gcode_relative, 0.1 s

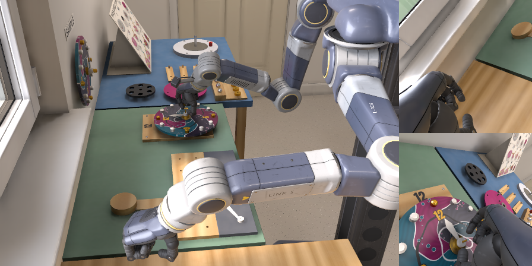R 468 -213 47, 1 -1 -100, 57 -82 1, 15, tips 17 26 106, 17 68 108, 6 44 74, -10 41 66, -21 39 59. L 476 514 142, 0 0 -100, -95 30 0, 12, tips 17 -28 106, 17 -66 108, 6 -43 74, -10 -40 66, -21 -39 59. Base. Camera 358 1080 760, 4 -85 -52, -100 -5 -1

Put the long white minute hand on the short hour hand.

T1 G91 G1 X-4.8 Y14.5 Z5.9 A0.0 B0.0 C2.6 S12.4
T1 M100 (thumb) 0.0 1.5 0.0
T1 M100 (index) 0.1 -1.5 -0.5
T2 G91 G1 X0.0 Y0.0 Z0.0 A0.0 B0.0 C0.0 S12.3
